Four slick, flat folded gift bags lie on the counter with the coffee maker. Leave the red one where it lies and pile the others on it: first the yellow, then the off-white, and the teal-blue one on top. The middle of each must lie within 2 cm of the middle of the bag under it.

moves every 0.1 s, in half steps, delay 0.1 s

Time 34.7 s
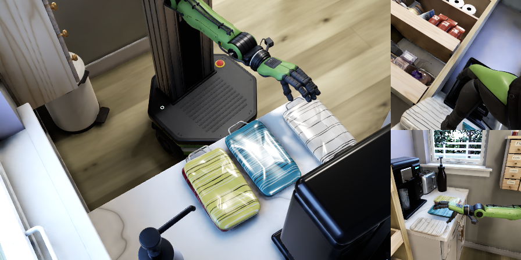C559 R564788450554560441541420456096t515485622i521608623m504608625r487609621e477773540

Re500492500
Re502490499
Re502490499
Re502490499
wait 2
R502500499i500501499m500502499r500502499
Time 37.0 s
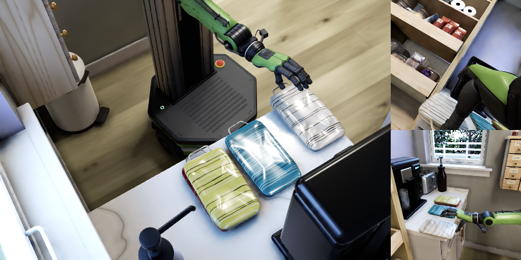C559 R561796465554562443539422452096t515480618i522614619m504615621r487614617e475772553

R490484508494502494500
R487476505491502493500t500502502i500497502m500497502r501498502
R482480502491500493500t500504502i499498501m500497501
R477490502492500494500t500512503i499494502m500495501r500495503
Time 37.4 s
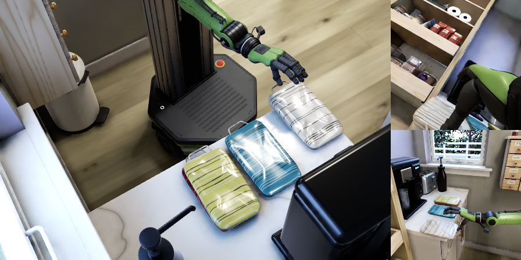C559 R559792467556556439535417456096t515481619i521613620m504613622r487614618e472772557

R475498501492500496500t500503502i500498502m500499501r500496502
R472502499491500499500t500505502i500498501m500498501r500495502
R473504501492500501500t500496499i500501500m500499501
R475504501492498501500t500502501i500494503m500495502r500495501
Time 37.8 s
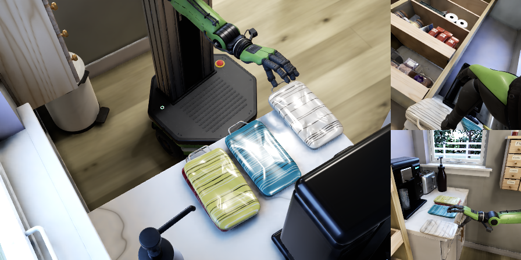C559 R553791467558551436534414461096t515488622i521609622m504610623r488609621e467772557

R477504500493498498500t500500501i500497502
R477506500494498500500i500494503m500496502
R481506500494498500500t500503501m500497501
R487504500t500506502i500496502
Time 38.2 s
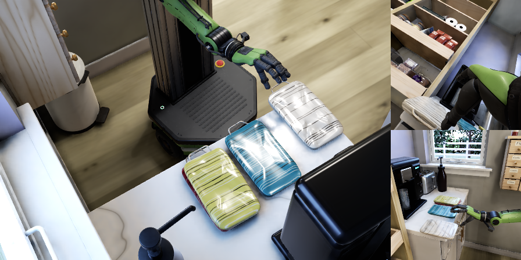C559 R548792467558548434534412466096t515487623i521605625m504606625r488605621e462772556

R494502500498500501500t500502501i500499500
Rt500507502i500497501m500497500
Rt500499500i500502500m500499500
hold
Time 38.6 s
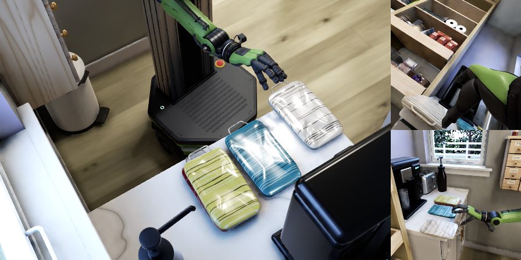C559 R546793467559547434534412468093t515493625i521599626m504603625r488604621e460772555

Rm500501500
R500504500
R500508500499500498500t500504501i500499500m500496500r500495500
R498514501i500498500
R496516501499500498500t500506501m500495500r500494500
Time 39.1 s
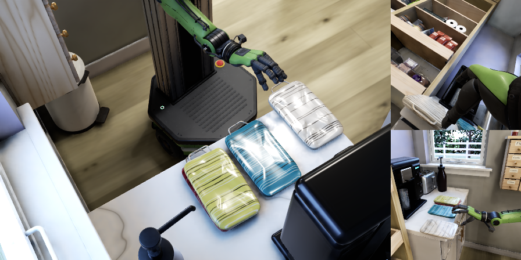C559 R546793467559546434534412468095t515491624i521600626m504603625r488603621e461772555

R496518501499500498500t500504500i500502499m500496500
R496518501499500498500i500500498m500495500r500495500
R497518503499500498500t500502499i501499498
R497520503499500498500t500503500i501508498m500495500r500495500
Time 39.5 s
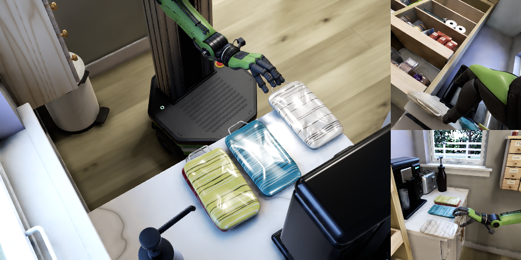C559 R546797467560545434533411469084t515497625i520596627m504596625r488597621e461772554

R497520503499500498500t500504500
R498518501499500498500t500502500i500499500m499500500r500496500
R498518501t500507501i499489501m499500500
R496518501499500498500t499504500i500493500m500495500r500494500
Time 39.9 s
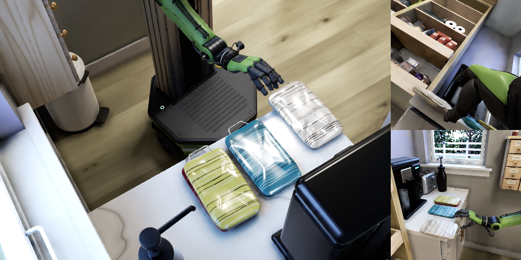C559 R545801467560544433531410469081t516501625i521602626m504592625r488592621e462772553

R496518501i500491499m500495500
R498518501t500505499i500491499m500495500r500494500
R503516497499500498500t500502500i500491500m500495500
R508514493t500503500i500495500m500495500r500495500
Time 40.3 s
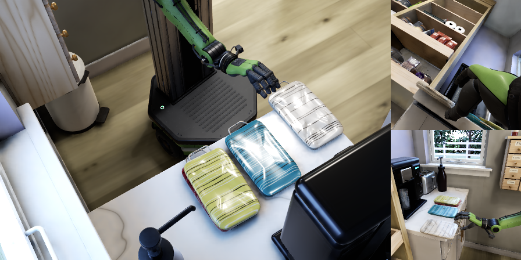C559 R544805468561543433530410470069t515505625i521590626m504588625r488587621e463772552

R516510490499500498500t500504500i500495500m500495500
R521508486t500508500i500495500m500495500r500495500
R524508485501500497500t500503500i500495500m500495500
R522506486t500504500i500495500m500495500r500495500
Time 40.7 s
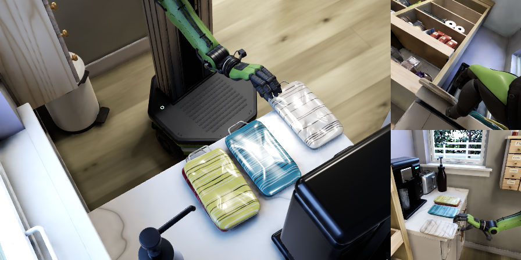C559 R547808465561542433529409470055t515511625i521581625m504582626r488581621e467773548

R521506486t500504500i500496500m500495500
R515506488500500500500i500495500m500495500r500495500
R510502492497500499500t500504500i500495500m500495500r500495500
Rt500505500i500495500m500495500
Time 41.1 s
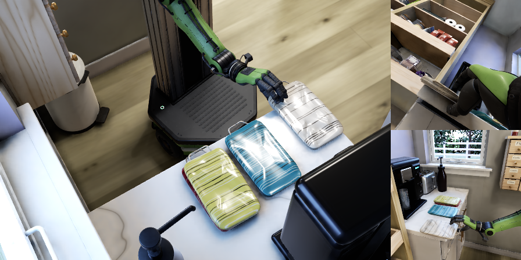C559 R552809462562541433528409470044t515516625i521575625m504576626r488576621e472773544

R500498500499500498500t500505500i500495500m500495500r500496500
R499498503499500498500t500505500i500495500m500494500r500496500
R497494503497500499500t500505500i500495500m500494500r500496500
R497490503497500497500t500505500i500495500m500494500r500496500
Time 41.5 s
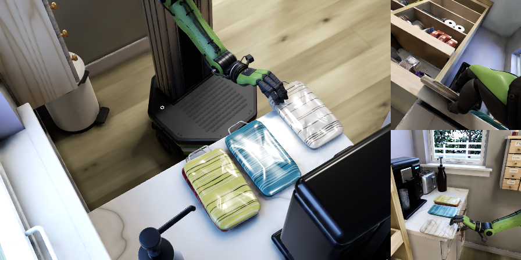C559 R552809462562539432526408471032t515521625i521569625m504569626r488570621e473773543

R498486501497500497500t500505500i500495500m500494500r500496500
R500484500497500497500t500506500i500495500m500494500r500496500
R500482500497500497500t500506500i500495500m500494500r500496500
R500482500497500497500t500506500i500494500m500494500r500496500
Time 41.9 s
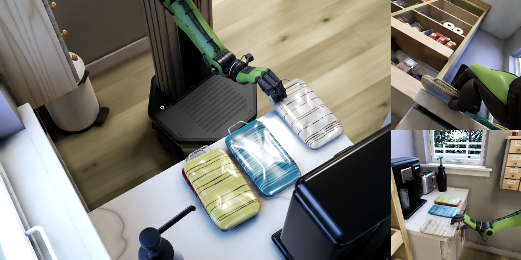C559 R552806462563537432525407473020t515527625i521563626m504562626r488565621e472773544

R499480498497500497500t500501500i500494500m500499500r500496500
R499476498497500497500t500506498i500497499m500498498r500492500
R501464497495500493500t501514495i500495497m500496497r500492500
R501452497492498490500t502522493i499491496m500494497
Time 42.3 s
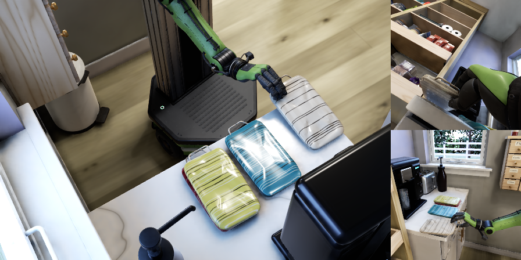C559 R552801462564533431523406475015t515528625i521559626m504559626r488560621e471773545

R499438498491498486500t502522493i499489496m501494498r500498499
R499426498488498483500t501520494i499487496r500497499
R499420496487496481500t500519494i500486495m501493497
R495422493489494481500r500497499
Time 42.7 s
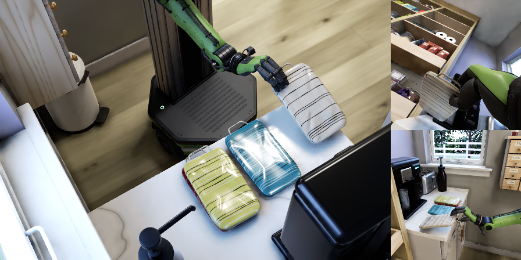C559 R552790462567525430515403481012t517532624i521561626m504559625r488556622e469773546

R479436484488490485500r501496498
R461452474490486489500
R440472458490480497500
R424488447492476503500
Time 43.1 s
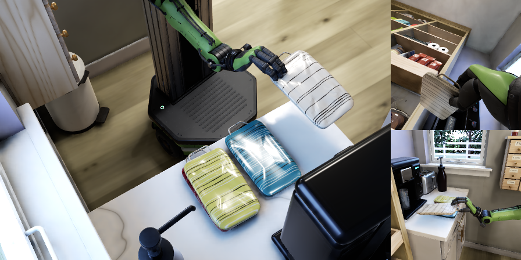C559 R548773458575509434504400491012t517532624i521560626m504558625r488556622e463772541

R416494439496476508500t499519493i499487495m500494498r500498499
R416494439500478511500
R418494438501480510500
R419496440503482509500
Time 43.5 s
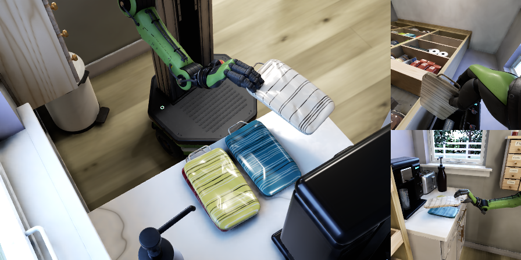C559 R530771447585511448510401495012t516532624i521560626m504558626r488556622e446766524

R418494438504486511500
R418494438504490511500
R419494440503494509500
R417496440505498509500
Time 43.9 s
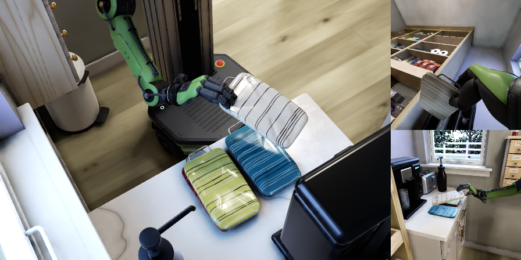C559 R512770434589520459519402494012t516532624i521560626m504558626r488556622e435756511

R419496440505502509500
R420494442505504509500
R420494442505508509500
R423494445505512507500
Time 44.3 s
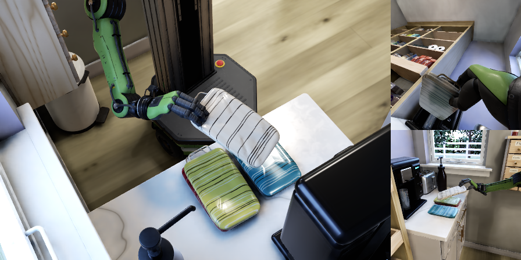C559 R496769423588526460525403491012t516532624i521560626m504558626r488556622e430748502

R438496456504510505500t498519494r500497498
R455496469501510504500
R477498483501506504500
hold
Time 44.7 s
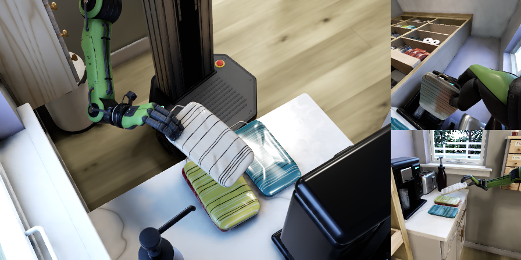C559 R479768411583532455529405486012t516531624i521559625m504558626r487556621e430743497

hold
hold
hold
R500512500500504500500
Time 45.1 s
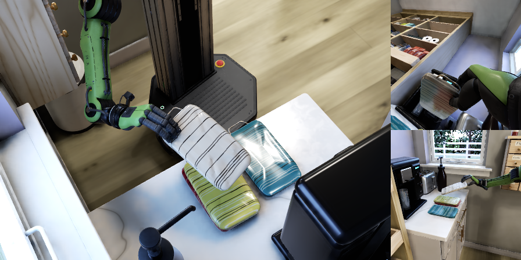C559 R478768411582533454529406485012t516531624i521559625m504558626r487556621e429742496

R500524500502508499500
R499538498502512499500
R499548498503514501500
R501554497503516503500
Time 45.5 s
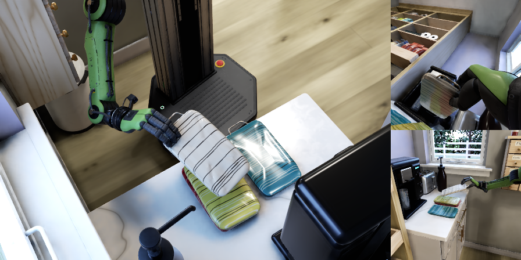C559 R478773410580533450528406483012t516531624i521559625m504558626r487556621e432745497

R501556497504516505500
R499556498504516505500
R499554498504516505500t499515496i499491497m500496498r501498499
R501550497506516506500t500505499i500497499m500499499r500499500
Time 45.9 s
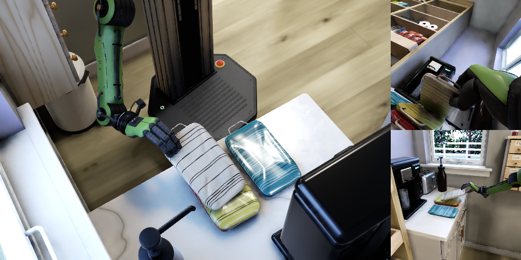C559 R478787409572537441528407476012t516531624i521559625m504558626r487556621e438749498

R503546497506514506500t500499500i500501500m500501500r500501500
R501538497504512505500t500498500i500502500m500502500r500502500
R504530499503510503500t500497499i500504500m500503500r500504500
R502526499503508503500t500497499i500505500m500504500r500505500
